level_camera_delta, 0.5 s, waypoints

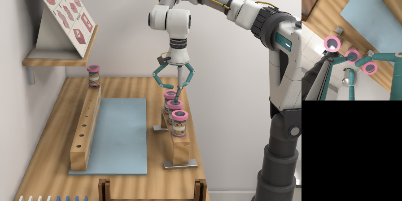R 99 666 1392, 0 100 1, -22 -1 98, 9, tips 0 0 200, 14 8 146, -14 8 146. Base. Camera 868, 1 43 90, 100 -1 0

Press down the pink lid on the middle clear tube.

R500521499500500500501t500500500i500500501m500500500 B500500500
